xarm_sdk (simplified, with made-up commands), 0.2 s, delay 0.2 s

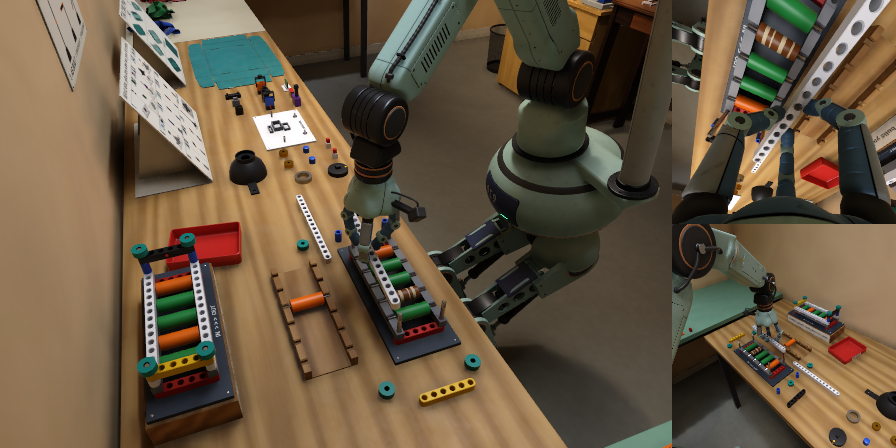R 445 239 115, 0 0 -100, 100 3 0, 29, tips 0 -7 146, 23 19 147, -23 19 147. Base. Camera 647 838 683, -17 -75 -64, -97 25 -3
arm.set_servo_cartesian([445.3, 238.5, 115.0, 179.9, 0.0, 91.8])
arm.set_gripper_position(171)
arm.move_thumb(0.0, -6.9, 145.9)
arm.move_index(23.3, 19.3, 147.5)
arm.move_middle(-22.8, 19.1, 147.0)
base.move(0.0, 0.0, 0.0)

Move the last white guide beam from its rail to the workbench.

arm.set_servo_cartesian([445.3, 238.6, 122.7, 179.9, 0.0, 91.8])
arm.set_gripper_position(83)
arm.move_thumb(0.0, 4.1, 140.1)
arm.move_index(22.5, 12.9, 146.4)
arm.move_middle(-22.6, 12.7, 146.2)
base.move(0.0, 0.1, 0.0)
